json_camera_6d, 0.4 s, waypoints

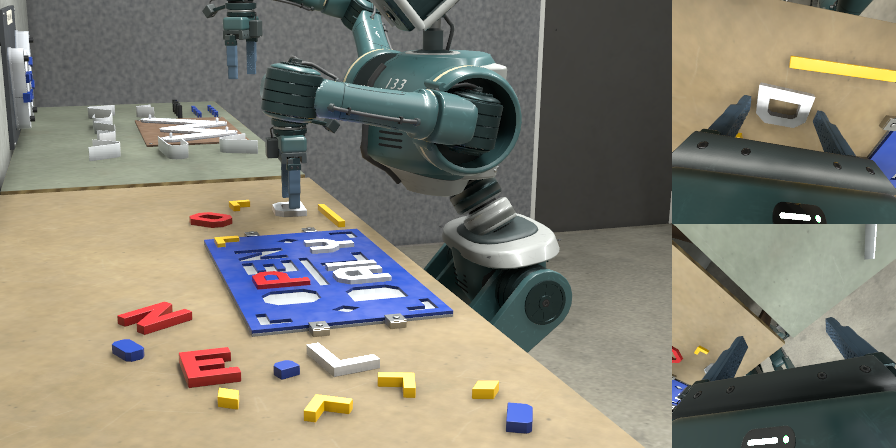R -211 -345 2134, 0 97 25, 25 -24 94, 110. L -86 -52 1790, 0 97 24, 18 24 -95, 88. Base. Camera 422, 0 -97 -25
{"right": {"position": [-0.211, -0.345, 2.134], "rotation": [-0.967, -0.060, 0.246, 0.253, -0.242, 0.937], "gripper": 0.110}, "left": {"position": [-0.086, -0.052, 1.790], "rotation": [0.983, -0.048, 0.176, 0.182, 0.238, -0.954], "gripper": 0.088}, "base": [0.000, 0.000, 0.000]}

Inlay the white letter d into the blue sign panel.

{"right": {"position": [-0.211, -0.345, 2.134], "rotation": [-0.967, -0.060, 0.246, 0.253, -0.242, 0.937], "gripper": 0.110}, "left": {"position": [-0.086, -0.042, 1.792], "rotation": [0.983, -0.047, 0.176, 0.183, 0.239, -0.954], "gripper": 0.088}, "base": [0.000, 0.000, 0.000]}
